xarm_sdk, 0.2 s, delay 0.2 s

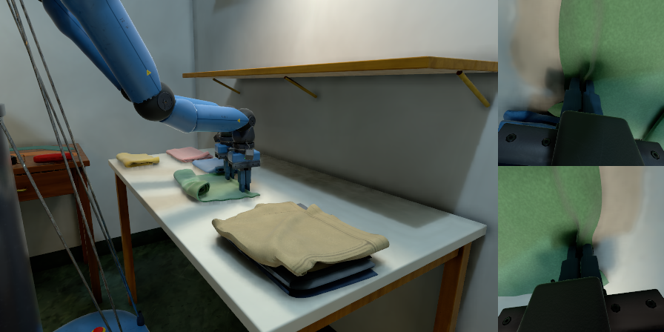R 552 -89 16, 1 0 -100, 98 -18 1, 7. L 578 58 16, 1 0 -100, -98 19 -1, 6. Base. Camera 16 -956 350, 52 82 -25, 84 -54 0
right.set_servo_cartesian([552.2, -89.4, 15.6, 179.3, -0.3, 79.8])
right.set_gripper_position(62)
left.set_servo_cartesian([577.9, 57.9, 15.7, -179.5, 0.0, -100.7])
left.set_gripper_position(55)
base.move(0.0, 0.0, 0.0)

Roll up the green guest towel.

right.set_servo_cartesian([547.8, -89.4, 11.3, 179.9, -0.1, 79.9])
right.set_gripper_position(69)
left.set_servo_cartesian([572.5, 59.4, 10.3, -180.2, 0.0, -100.7])
left.set_gripper_position(66)
